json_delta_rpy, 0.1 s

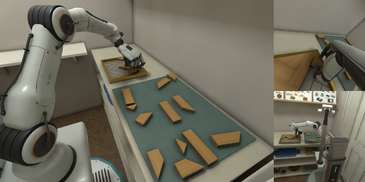R 580 455 896, 10 8 -99, 70 -71 1, 21, tips 24 37 155, 24 96 157, 10 64 90, -14 61 79, -31 59 72. Base. Camera 272 -312 1326, 31 73 -61, 92 -39 0

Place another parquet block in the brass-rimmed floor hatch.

{"arm": {"grip": 0.05}}
